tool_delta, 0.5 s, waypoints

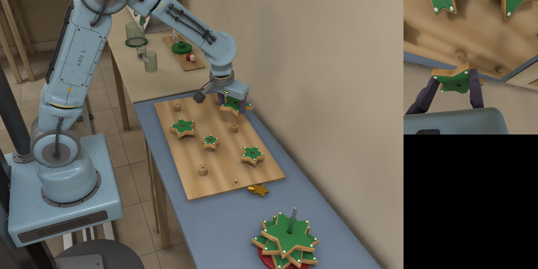R 65 601 881, 9 98 15, -84 0 55, 59. Camera 719, 0 64 77, 100 0 0

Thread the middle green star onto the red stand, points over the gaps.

R574408445505500529497
